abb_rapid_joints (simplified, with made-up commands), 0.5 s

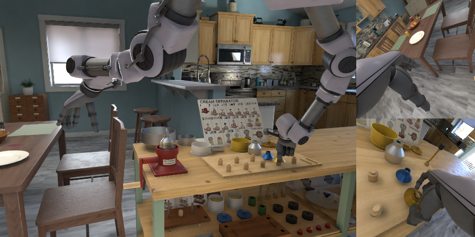R joints -38 29 61 -27 -30 134, 49 -613 834, 7 1 -100, -1 -100 -1, 29, tips 15 16 109, 24 76 110, 5 44 68, -12 41 60, -27 38 55. L joints 34 -19 55 157 54 -167, 641 -27 1046, 0 0 -100, -100 0 0, 96, tips 15 12 123, 26 -105 124, 5 -106 125, -16 -106 122, -40 -102 103. Torso joints 712. Base. Camera -34 564 1241, 45 -87 -19, -89 -46 0
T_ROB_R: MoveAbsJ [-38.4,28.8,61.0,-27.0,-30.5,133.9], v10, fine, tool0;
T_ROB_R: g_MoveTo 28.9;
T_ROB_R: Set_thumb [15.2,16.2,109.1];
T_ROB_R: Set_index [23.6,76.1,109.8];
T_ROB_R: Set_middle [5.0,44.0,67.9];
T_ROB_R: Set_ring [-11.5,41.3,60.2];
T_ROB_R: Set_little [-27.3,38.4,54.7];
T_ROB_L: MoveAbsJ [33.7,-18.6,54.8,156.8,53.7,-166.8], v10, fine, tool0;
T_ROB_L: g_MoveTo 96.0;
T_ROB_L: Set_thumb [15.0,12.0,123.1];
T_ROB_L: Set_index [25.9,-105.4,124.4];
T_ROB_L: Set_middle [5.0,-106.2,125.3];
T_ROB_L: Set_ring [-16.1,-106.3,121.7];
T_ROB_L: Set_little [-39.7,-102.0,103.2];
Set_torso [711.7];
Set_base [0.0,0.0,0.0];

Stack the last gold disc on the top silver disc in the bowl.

T_ROB_R: MoveAbsJ [-45.8,32.7,83.1,-19.1,-44.5,128.5], v200, fine, tool0;
T_ROB_R: g_MoveTo 14.1;
T_ROB_R: Set_thumb [16.4,21.2,107.5];
T_ROB_R: Set_index [23.6,70.1,108.5];
T_ROB_R: Set_ring [-11.4,41.4,60.2];
T_ROB_R: Set_little [-27.3,38.4,54.6];
Set_base [0.1,-0.1,0.0];
